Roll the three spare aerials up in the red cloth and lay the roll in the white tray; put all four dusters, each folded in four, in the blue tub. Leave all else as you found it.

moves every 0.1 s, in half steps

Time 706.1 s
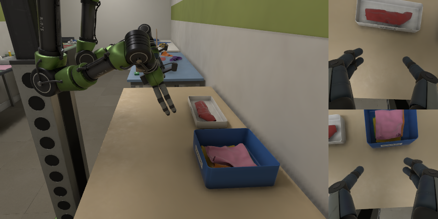C524 R500572425542591502504500400089t500446645i512553647m488552647e399550429 L495572540542591501504500400090t500554646i512447647m488447647e396550525

done
